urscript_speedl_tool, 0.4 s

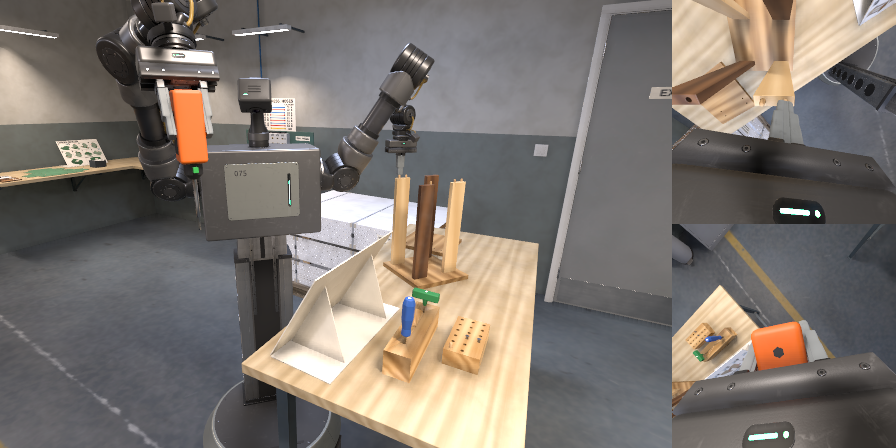R -223 35 581, 23 90 -37, -85 0 -52, 42. L 247 234 1420, 1 100 0, -98 1 -21, 0. Base. Camera 636, 0 30 95, 100 -1 0

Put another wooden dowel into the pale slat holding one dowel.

speedl(in_tool([0.000, 0.001, 0.000, 0.00, 0.00, 0.00]), a=5) # right
rq_move(181) # right
speedl(in_tool([0.000, 0.000, 0.008, 0.00, -0.01, 0.00]), a=5) # left
rq_move(255) # left
set_base([0.000, 0.000, 0.000])
